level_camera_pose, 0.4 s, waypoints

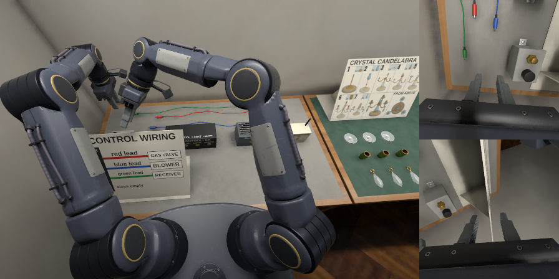R -268 472 363, -46 75 -47, 7 -50 -86, 40. L -403 588 548, 0 100 0, 7 0 -100, 27. Base. Head -4 58. Camera 1572, 0 85 53, 100 0 0
R433618341454575453507450414040 L399647387500600500507500400027 B500500500 E500500

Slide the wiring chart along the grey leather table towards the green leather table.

R424632332 E501499
